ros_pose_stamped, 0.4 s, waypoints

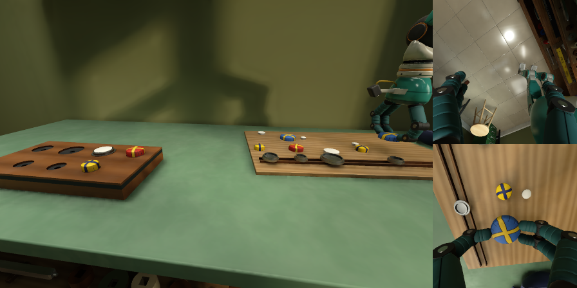R 212 -684 50, 0 -1 -100, 67 -74 1, 40, tips 0 -29 130, 12 28 130, -12 28 130. L 271 425 312, 0 1 -100, 12 -99 -1, 126, tips 0 75 145, 12 -74 147, -12 -74 147. Base. Head -40 21. Camera 171 -60 199, 72 -60 -36, -64 -77 0
right_pose: {position: {x: 0.2123, y: -0.6842, z: 0.0502}, orientation: {x: 0.934, y: 0.357, z: 0.000, w: 0.006}}
right_gripper: {position: 0.0396}
right_thumb: {thumb_x: 0.0000, thumb_y: -0.0287, thumb_z: 0.1296}
right_index: {index_x: 0.0115, index_y: 0.0282, index_z: 0.1304}
right_middle: {middle_x: -0.0115, middle_y: 0.0278, middle_z: 0.1305}
left_pose: {position: {x: 0.2713, y: 0.4250, z: 0.3121}, orientation: {x: -0.998, y: -0.059, z: 0.002, w: 0.005}}
left_gripper: {position: 0.1261}
left_thumb: {thumb_x: 0.0000, thumb_y: 0.0751, thumb_z: 0.1454}
left_index: {index_x: 0.0115, index_y: -0.0741, index_z: 0.1465}
left_middle: {middle_x: -0.0115, middle_y: -0.0741, middle_z: 0.1465}
base: {forward: 0.0000, left: 0.0000, turn_left: 0.000}
head: {pan: -0.698, tilt: 0.368}

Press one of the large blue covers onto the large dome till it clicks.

right_pose: {position: {x: 0.2689, y: -0.6012, z: 0.0502}, orientation: {x: 0.935, y: 0.354, z: 0.003, w: 0.001}}
right_gripper: {position: 0.0254}
right_thumb: {thumb_x: 0.0000, thumb_y: -0.0216, thumb_z: 0.1266}
right_index: {index_x: 0.0115, index_y: 0.0223, index_z: 0.1285}
right_middle: {middle_x: -0.0115, middle_y: 0.0219, middle_z: 0.1285}
left_pose: {position: {x: 0.2716, y: 0.4252, z: 0.3115}, orientation: {x: -0.998, y: -0.059, z: 0.002, w: 0.004}}
base: {forward: -0.0001, left: -0.0002, turn_left: 0.000}
